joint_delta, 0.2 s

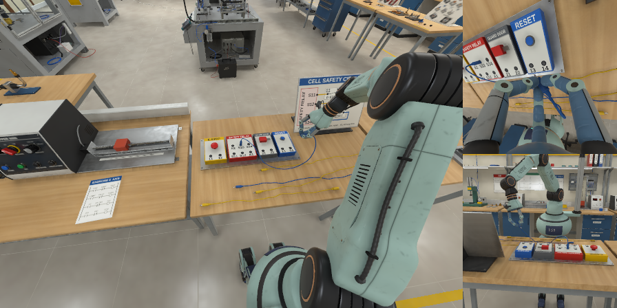R joints 31 35 84 26 59 92, 509 -220 166, 14 28 -95, -72 -64 -29, 7, tips 0 -10 144, 11 4 144, -12 4 144. Torso joints 275. Base. Camera 45 200 715, 58 -8 -81, -14 -99 0

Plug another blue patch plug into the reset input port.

R459504470407526556493t500501500i489499495m513498494 B500500500
